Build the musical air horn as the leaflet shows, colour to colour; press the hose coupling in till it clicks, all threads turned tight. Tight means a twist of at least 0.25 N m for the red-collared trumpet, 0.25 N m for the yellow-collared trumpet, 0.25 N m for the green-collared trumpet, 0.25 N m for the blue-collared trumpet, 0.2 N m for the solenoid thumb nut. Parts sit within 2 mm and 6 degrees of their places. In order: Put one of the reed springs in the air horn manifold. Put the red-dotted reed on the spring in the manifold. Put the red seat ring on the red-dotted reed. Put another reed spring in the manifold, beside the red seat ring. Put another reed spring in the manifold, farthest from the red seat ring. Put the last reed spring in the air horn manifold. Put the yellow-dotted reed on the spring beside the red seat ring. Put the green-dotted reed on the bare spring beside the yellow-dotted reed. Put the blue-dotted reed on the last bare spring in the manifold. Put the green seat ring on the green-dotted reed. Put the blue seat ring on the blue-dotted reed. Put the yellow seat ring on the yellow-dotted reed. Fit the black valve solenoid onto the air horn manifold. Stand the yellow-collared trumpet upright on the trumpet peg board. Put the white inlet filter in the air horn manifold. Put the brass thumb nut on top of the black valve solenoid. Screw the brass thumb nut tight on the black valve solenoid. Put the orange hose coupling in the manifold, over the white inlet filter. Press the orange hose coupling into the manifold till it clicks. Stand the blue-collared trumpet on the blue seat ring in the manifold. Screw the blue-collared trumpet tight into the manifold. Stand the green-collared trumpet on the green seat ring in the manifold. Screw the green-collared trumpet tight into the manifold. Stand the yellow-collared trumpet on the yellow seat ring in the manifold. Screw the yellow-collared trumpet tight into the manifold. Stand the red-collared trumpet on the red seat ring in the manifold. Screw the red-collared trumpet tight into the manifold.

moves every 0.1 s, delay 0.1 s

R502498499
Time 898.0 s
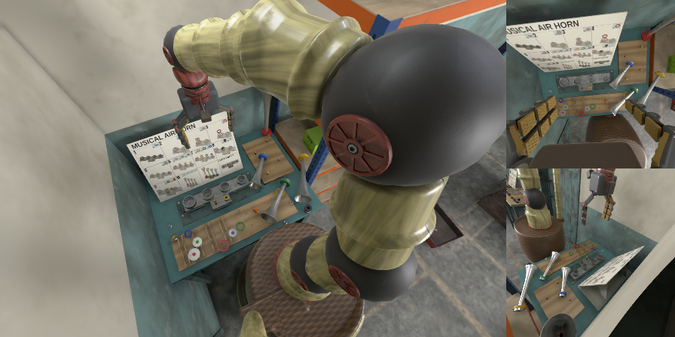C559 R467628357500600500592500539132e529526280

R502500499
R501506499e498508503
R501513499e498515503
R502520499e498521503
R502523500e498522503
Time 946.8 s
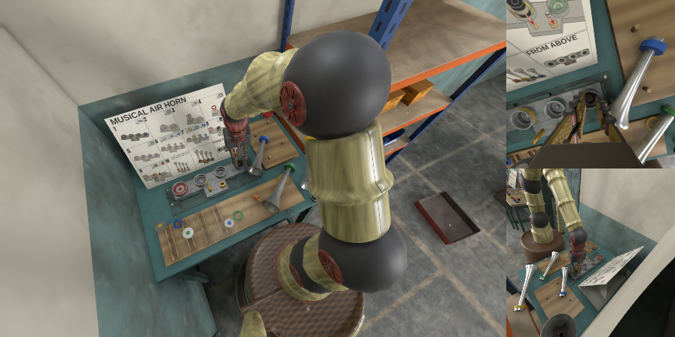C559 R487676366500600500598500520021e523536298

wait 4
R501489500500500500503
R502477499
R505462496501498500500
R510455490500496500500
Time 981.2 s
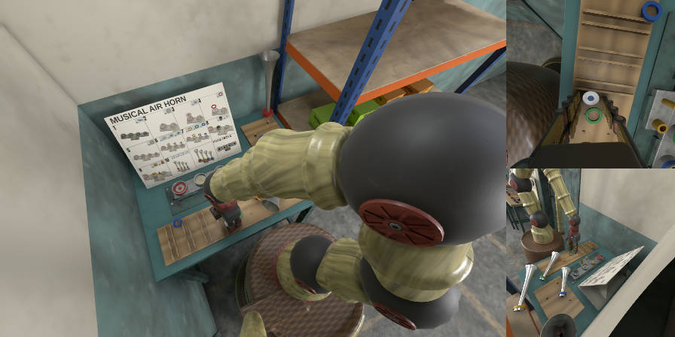C559 R481684307501600500440501580043e532532272

hold
hold
hold
hold
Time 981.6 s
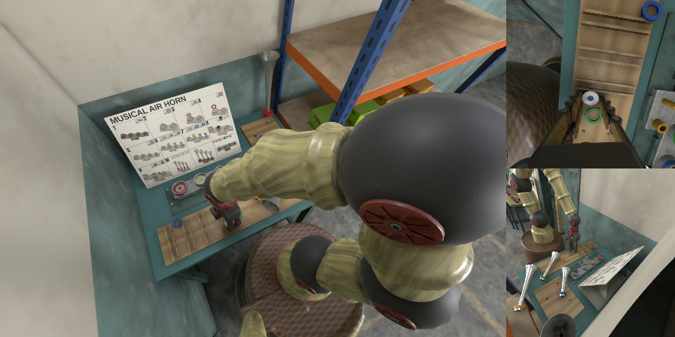C559 R481684307501600500440501580034e533532272

R501498500
R501495500
R500493500
R501492500
R501493500
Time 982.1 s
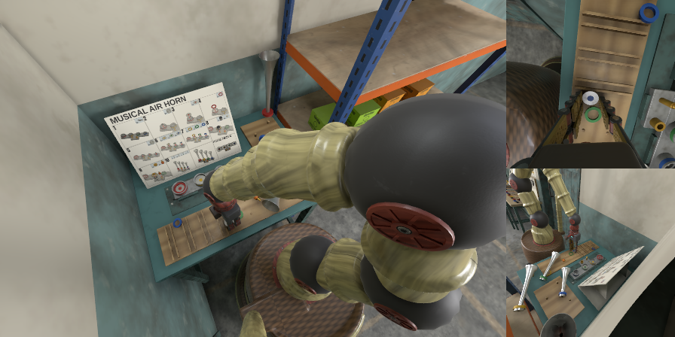C559 R481683307500600500440500580034e533532271

R501495500
hold
R501498499
hold
R501497500
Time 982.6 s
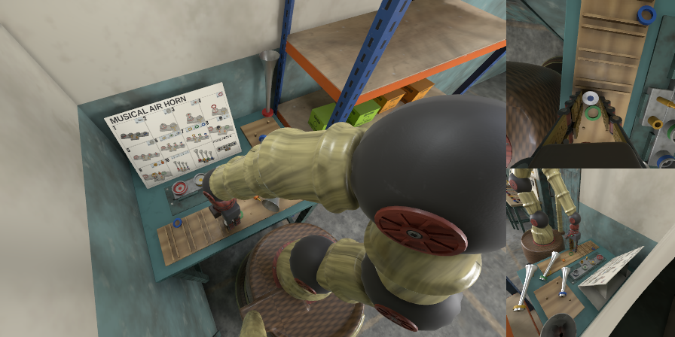C559 R481681307501600500440501580034e535531270

R502492505500504500500
R503486512499509500500
R504485523499517500500
R505488535498525499500
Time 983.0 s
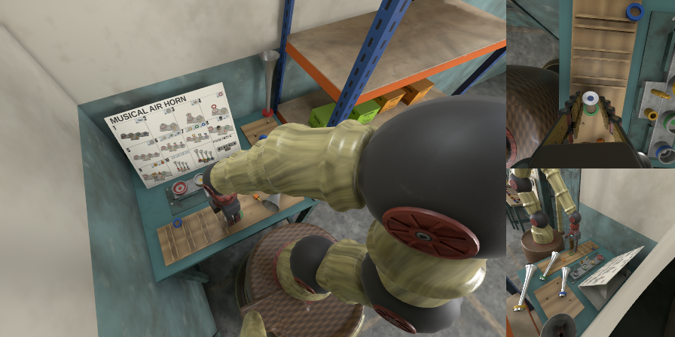C559 R481678311500600499448501585034e536531270

R506490543498531498500
R507491547498533497500
R507492547499534497500
R507493547499535497500
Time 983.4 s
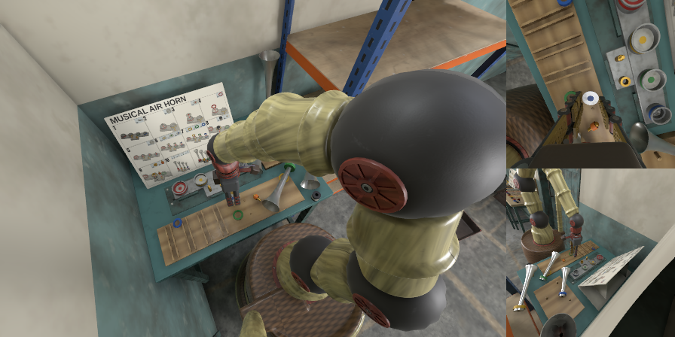C559 R484674329502600495489506599034e531531276

R507492547499535496500
R507492547499534496500
R507493547499534495500
R507494545500533495500
